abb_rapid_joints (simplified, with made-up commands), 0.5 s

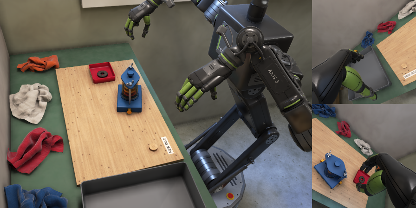R joints 126 60 -101 128 81 -79 67, 422 -199 306, 2 0 -100, 100 6 2, 36, tips 15 22 124, 24 72 125, 6 72 125, -10 40 66, -21 39 59. L joints 94 69 -50 120 85 -103 47, 400 302 372, 0 0 -100, -100 0 0, 96, tips 15 12 123, 21 -106 124, 4 -106 125, -13 -107 122, -28 -104 102. Torso joints 459. Base. Camera 778 849 926, -31 -67 -67, -94 34 9
T_ROB_R: MoveAbsJ [125.7,59.6,-101.3,128.4,81.0,-78.5,66.8], v10, fine, tool0;
T_ROB_R: g_MoveTo 35.8;
T_ROB_R: Set_thumb [15.1,21.6,124.5];
T_ROB_R: Set_index [23.8,72.4,125.3];
T_ROB_R: Set_middle [6.0,72.2,125.0];
T_ROB_R: Set_ring [-9.6,40.0,65.8];
T_ROB_R: Set_little [-21.4,38.6,59.4];
T_ROB_L: MoveAbsJ [94.3,69.3,-50.1,120.4,84.8,-103.2,46.5], v10, fine, tool0;
T_ROB_L: g_MoveTo 96.0;
T_ROB_L: Set_thumb [15.1,12.0,123.1];
T_ROB_L: Set_index [21.1,-105.7,124.2];
T_ROB_L: Set_middle [4.0,-106.2,125.3];
T_ROB_L: Set_ring [-12.5,-106.9,121.5];
T_ROB_L: Set_little [-28.1,-104.4,102.2];
Set_torso [458.6];
Set_base [0.0,0.0,0.0];

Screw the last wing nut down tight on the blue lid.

Stop;
